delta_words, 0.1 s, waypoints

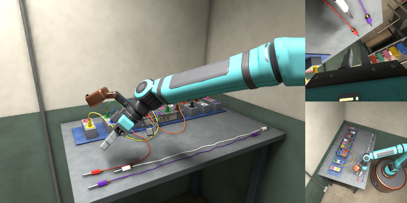R -158 354 593, -67 71 -22, 9 -21 -97, 24. Base. Camera 452, 0 32 95, 100 0 0

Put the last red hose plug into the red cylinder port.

R left 16 down 35 near 20 tipaway 10 ccw 14 tipleft 5 B500500501
